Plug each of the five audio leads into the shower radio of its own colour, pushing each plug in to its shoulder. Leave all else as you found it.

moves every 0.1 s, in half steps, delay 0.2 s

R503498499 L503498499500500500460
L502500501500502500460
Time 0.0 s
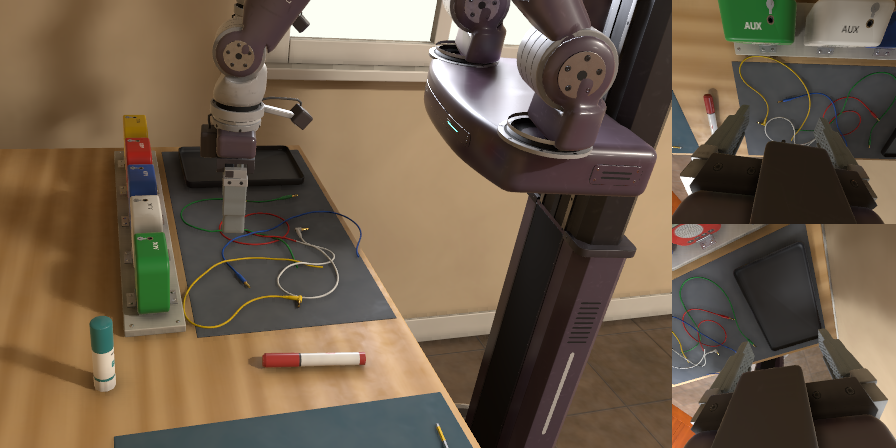C530 R473610561499600500487500599094e520500562 L478619462501600500487500599094e523508465

L502500501498508499460
L503500502498516499460
L505502503497524498464
L505504506495532497500
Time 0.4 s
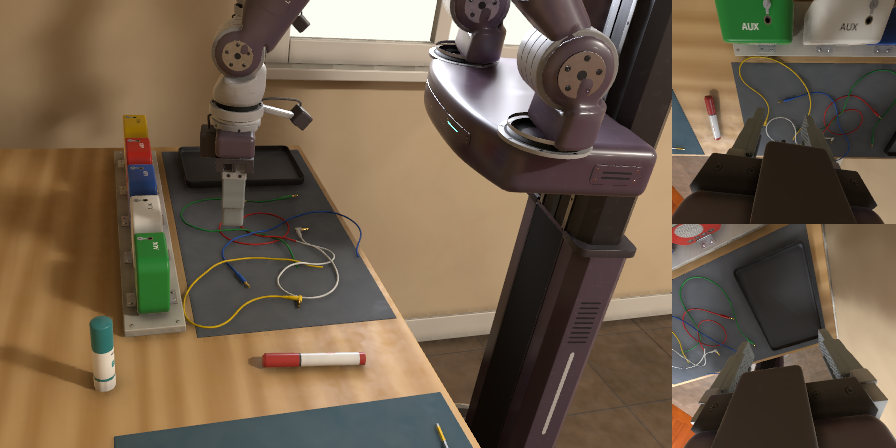C530 R473610561499600500487500599094e520500562 L478619462502600499493501600025e522508465

L507506507496536495500
L507506507496538495500
L504506508496538495500
L504508508496538495500
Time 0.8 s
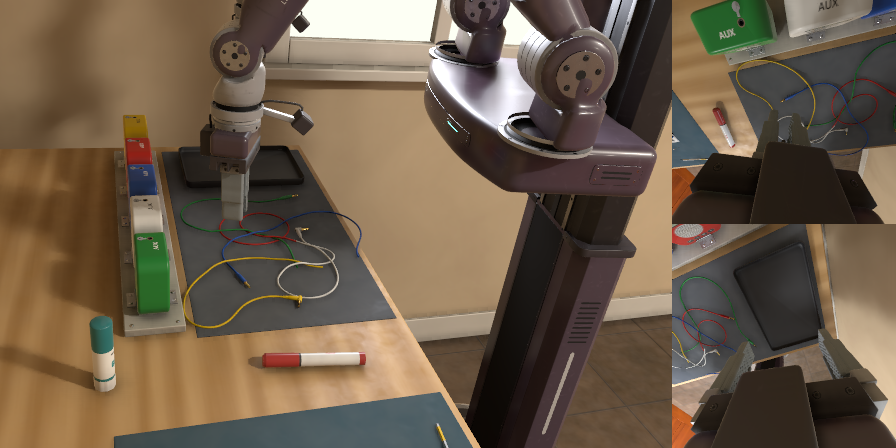C530 R473610561499600500487500599094e520500562 L479621464504600496518503598018e521509467

L505512506496538495500
L507520507497540493500
L506528509497538493500
L505532506497538493500
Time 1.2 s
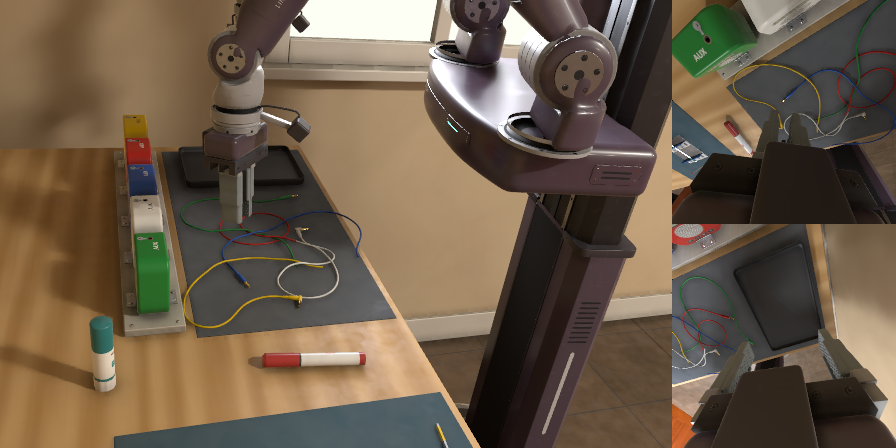C530 R473610561499600500487500599094e520500562 L480624465507599492545504589018e520512469

L505534506497538493500
L504538508497538493500
L504538508497538493500
L505538506499532494500
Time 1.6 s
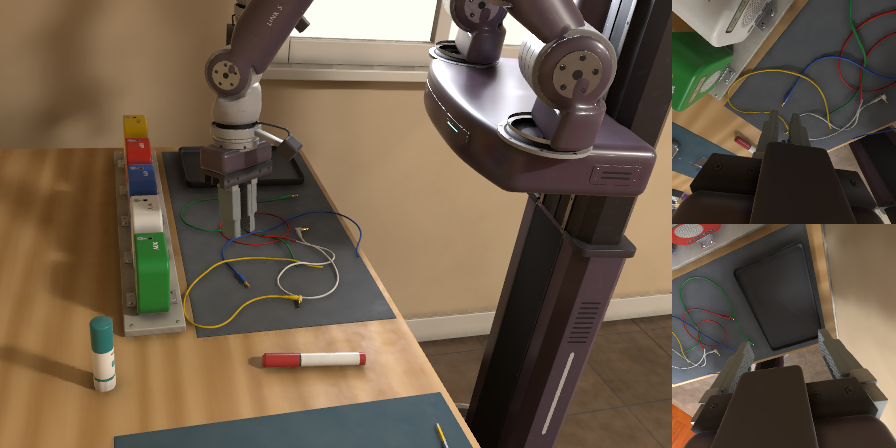C530 R473610561499600500487500599094e520500562 L481631467510599488569502573018e516518472

L505538503499526494500
L503534502498520496500
L502524501498510499500
L503514499500504500500
